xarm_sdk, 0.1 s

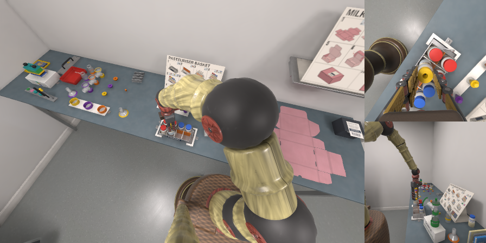R 364 397 149, 0 0 -100, 78 62 0, 35. Base. Camera 36 216 895, 45 14 -88, 30 -95 0
arm.set_servo_cartesian([364.1, 396.6, 148.8, 179.9, 0.3, 128.6])
arm.set_gripper_position(227)
base.move(0.0, 0.0, 0.0)

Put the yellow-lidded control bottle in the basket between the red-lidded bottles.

arm.set_servo_cartesian([364.6, 396.4, 128.9, 179.9, 0.3, 128.6])
arm.set_gripper_position(198)
